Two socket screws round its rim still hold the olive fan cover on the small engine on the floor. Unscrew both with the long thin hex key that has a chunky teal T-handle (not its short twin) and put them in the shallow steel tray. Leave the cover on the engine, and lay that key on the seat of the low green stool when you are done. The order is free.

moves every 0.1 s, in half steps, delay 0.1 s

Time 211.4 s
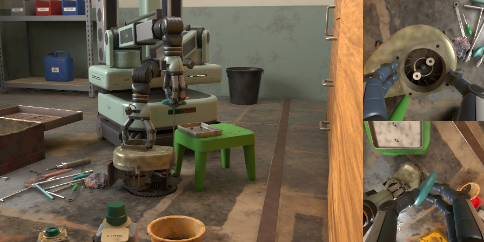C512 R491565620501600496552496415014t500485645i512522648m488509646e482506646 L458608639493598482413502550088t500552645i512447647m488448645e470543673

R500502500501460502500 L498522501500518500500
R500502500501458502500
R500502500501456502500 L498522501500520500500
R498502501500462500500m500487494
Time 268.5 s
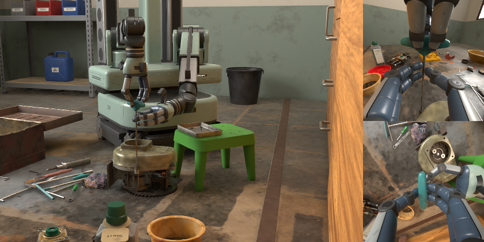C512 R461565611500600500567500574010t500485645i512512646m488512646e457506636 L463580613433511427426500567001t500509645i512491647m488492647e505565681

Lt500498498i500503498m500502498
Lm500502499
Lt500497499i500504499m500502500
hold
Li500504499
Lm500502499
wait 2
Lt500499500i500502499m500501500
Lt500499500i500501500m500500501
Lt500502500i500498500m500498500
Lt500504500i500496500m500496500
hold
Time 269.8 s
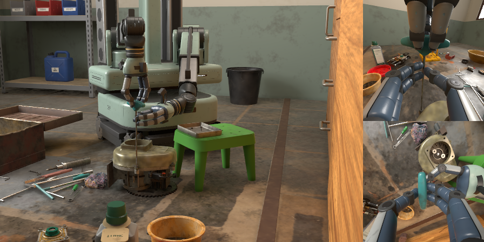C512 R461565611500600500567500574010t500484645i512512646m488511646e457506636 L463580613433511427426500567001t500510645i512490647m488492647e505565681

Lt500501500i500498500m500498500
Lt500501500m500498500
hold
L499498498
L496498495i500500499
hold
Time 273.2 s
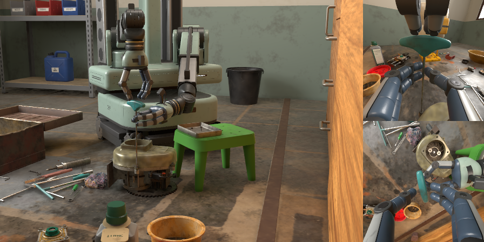C512 R461559611500600500582500557027t500477646i512522646m488521647e457501636 L462580612433511427426500567001t500510646i512491647m488492647e504565680

R500492500500632500500
R500496500500638500500
R500498500500642500500
R500498500500642500500
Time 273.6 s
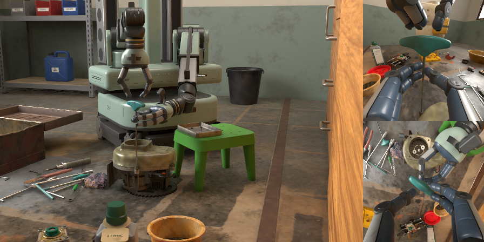C512 R461558611500600500597500477027t500477646i512522646m488521647e457500636 L462580612433511427426500567001t500510646i512491647m488492647e504565680

R500498500500642500500
R500498500500642500500
R500498500500642500500
R500498500500642500500
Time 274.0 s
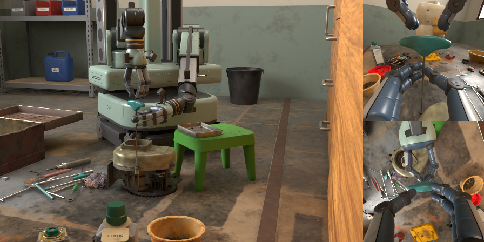C512 R461558611500600500559500420027t500477646i512522646m488521647e457500636 L462580612433511427426500567001t500510646i512491647m488492647e504565680

R501498502500642500500
R501498502500642500500
R501500502500642500500
R500508500500626500500
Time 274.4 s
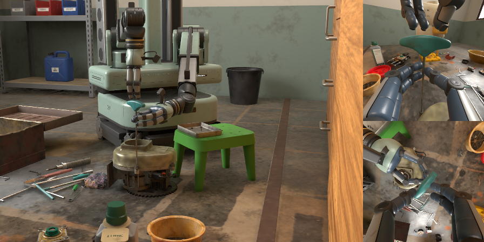C512 R461558611500600500483500401027t500477646i512522646m488521647e457500635 L462580612433511427426500567001t500510646i512491647m488492647e504565680

R500520500500596500500
R500530500500562500500
R500534500500534500500
R500530500
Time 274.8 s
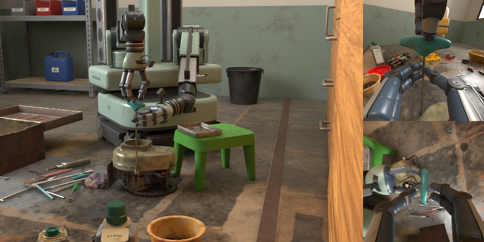C512 R461562611500600500436500423027t500477646i512522646m488521647e457503635 L462580612433511427426500567001t500510646i512491647m488492647e504565680

R500518500
R500508500498502501500
hold
hold
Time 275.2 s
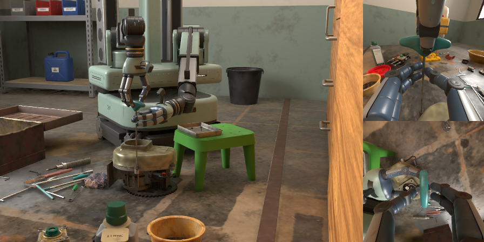C512 R461565611500600500433500426027t500477646i512522646m488521647e457506636 L462580612433511427426500567001t500510646i512491647m488492647e504565680

R503498501500500500500
Rt500505500i500496500m500495500
R499498498
R499498496t500505500i500496500m500495500
R496498495t500505500i500496500m500495500
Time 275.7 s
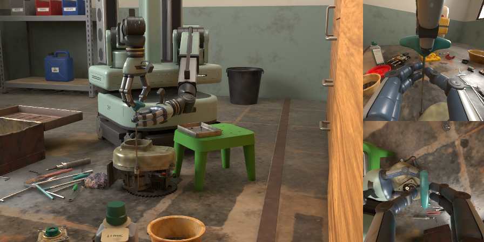C512 R461565611500600500433500426019t500481646i512519646m488518647e457506635 L462580612433511427426500567001t500510646i512491647m488492647e504565680

Rt500505500i500496500m500495500
Rt500505500i500496500m500495500
R500498500500498500500t500500499i500496501m500499500
R500498500500486500500t500504498i500498499m500497498
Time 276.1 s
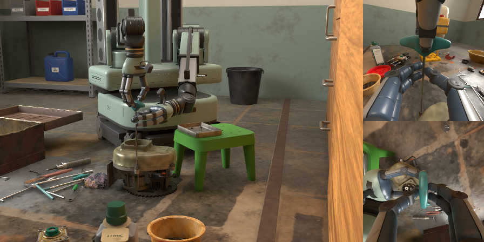C512 R461565610500600500433500426013t500484646i512515647m488514647e457506635 L462581612433511427426500567001t500510646i512491647m488492647e504565680

R502498499500468500500t500511495i500494497m500492496
R502498499500432500500t500518493i500490495m500488495
R502498499500398500500t500519492i500488495m500487495
R503496501500372500500
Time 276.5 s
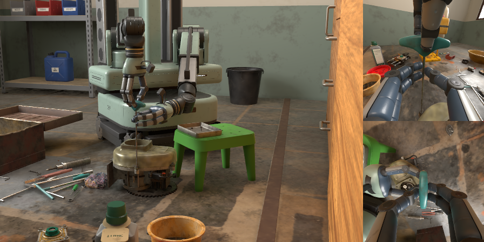C512 R461565610500600500451500413011t500486645i512515646m488513646e457506635 L462580612433511427426500567001t500509646i512491647m488491647e504565680

R503496501500362500500t500517492
R503496501500356500500 Li500504498m500504499
R502498499500356500500
R503498501500354500500
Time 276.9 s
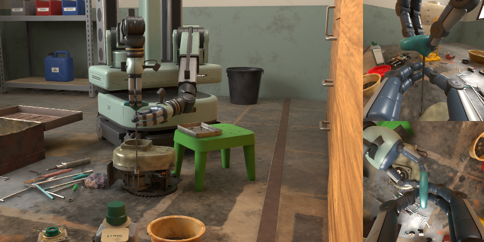C512 R461565610500600500526500404011t500486645i512515646m488513646e457506635 L462580612433511426426500567001t500510646i512491647m488492647e504565680

R503498501500356500500
R501498502500354500500
R501496502500356500500
R501496502500354500500
